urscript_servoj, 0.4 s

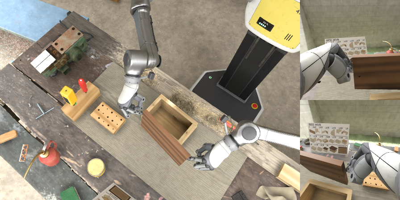R joints 48 65 -58 105 52 -39 80, 720 -247 1035, 7 54 -84, 99 -14 -1, 0, tips 22 46 87, 20 35 126, 7 47 81, -11 43 71. L joints 53 41 -69 103 2 -50 115, 728 23 1034, 34 -54 -77, -94 -17 -29, 0, tips 22 -48 87, 18 -56 136, 6 -47 81, -11 -43 72. Torso joints 814. Base. Camera 997 4 2055, -33 -23 -92, -61 79 2
servoj([0.8450, 1.1339, -1.0085, 1.8374, 0.9070, -0.6874, 1.3998]) # right
rq_move(255) # right
set_thumb([0.022, 0.046, 0.087]) # right
set_index([0.020, 0.035, 0.126]) # right
set_middle([0.007, 0.047, 0.081]) # right
set_ring([-0.011, 0.043, 0.071]) # right
servoj([0.9213, 0.7167, -1.2115, 1.7933, 0.0407, -0.8771, 2.0045]) # left
rq_move(255) # left
set_thumb([0.022, -0.048, 0.087]) # left
set_index([0.018, -0.056, 0.136]) # left
set_middle([0.006, -0.047, 0.081]) # left
set_ring([-0.011, -0.043, 0.072]) # left
set_torso([0.814])
set_base([0.000, 0.000, 0.0000])

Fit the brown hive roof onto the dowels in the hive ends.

servoj([0.7925, 1.2374, -0.9943, 1.8913, 0.9574, -0.6231, 1.3679]) # right
set_thumb([0.023, 0.048, 0.087]) # right
set_index([0.017, 0.049, 0.133]) # right
set_ring([-0.011, 0.043, 0.072]) # right
servoj([0.9335, 0.6178, -1.2318, 1.8193, 0.0027, -0.9776, 2.0230]) # left
set_thumb([0.023, -0.048, 0.087]) # left
set_index([0.020, -0.044, 0.132]) # left
set_base([0.000, 0.000, -0.0001])
